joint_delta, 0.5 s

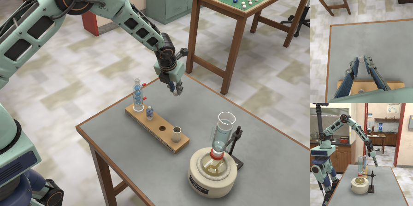R joints 18 49 6 90 14 21 141, 670 -111 110, 38 7 -92, 21 -98 1, 23. Torso joints 424. Camera 27 -644 837, 50 51 -70, 72 -70 0

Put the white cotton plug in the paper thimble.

R684417585622490505360498
